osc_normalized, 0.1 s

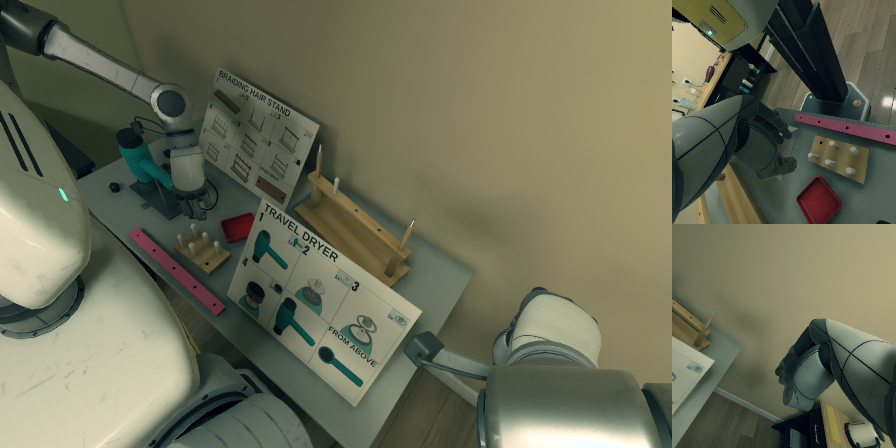R 366 -360 481, 23 -10 -97, 97 2 23, 0, tips 23 48 87, 19 51 134, 6 47 80, -10 43 71. L 337 280 216, 16 2 -99, 57 82 11, 30, tips 15 -28 134, 26 -74 136, 7 -74 135, -11 -43 71. Base. Camera 102 -264 861, 52 34 -78, 66 -75 11

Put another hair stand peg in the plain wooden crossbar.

[0.000, 0.000, 0.000, 0.000, 0.000, 0.000, 1.00, 0.000, 0.000, 0.000, 0.000, 0.000, 0.000, 0.000, 0.000, 0.000, 0.000, 0.000, 0.000, -0.061, 0.032, -0.124, -0.002, 0.062, -0.055, 0.41, 0.000, 0.000, 0.000, 0.000, 0.000, 0.000, 0.000, 0.000, 0.000, 0.000, 0.000, 0.000, 0.000, 0.000, 0.000]
